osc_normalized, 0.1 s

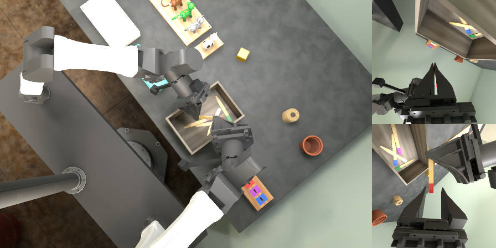R 408 -189 1033, 61 52 -59, 19 63 75, 36. L 385 -130 968, -2 -87 -48, 86 23 -46, 2. Camera 277 -196 1814, 8 8 -99, 73 -68 1

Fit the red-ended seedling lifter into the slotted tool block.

[-0.030, -0.023, 0.020, -0.006, 0.014, 0.068, 0.04, 0.028, -0.006, -0.011, -0.005, -0.165, -0.085, 1.00]
